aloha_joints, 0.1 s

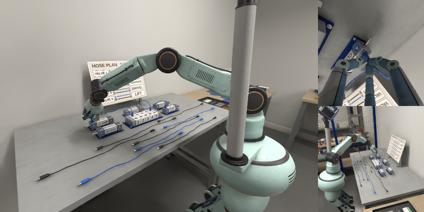R joints -43 56 58 -51 39 64, 620 458 932, 63 1 -78, 76 20 62, 6, tips 0 -19 147, 7 -1 142, -7 -1 141. Torso joints 279. Base. Camera -249 714 1321, 69 -63 -36, -66 -75 3
[-0.756, 0.981, 1.016, -0.883, 0.685, 1.125, 0.04, 0.000, -0.019, 0.147, 0.007, -0.001, 0.142, -0.007, -0.001, 0.141, 0.279, 0.000, 0.000, 0.000]

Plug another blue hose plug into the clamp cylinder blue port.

[-0.756, 0.980, 1.017, -0.884, 0.685, 1.126, 0.15, 0.000, -0.018, 0.146, 0.020, 0.011, 0.148, -0.020, 0.011, 0.147, 0.279, 0.000, 0.000, 0.000]
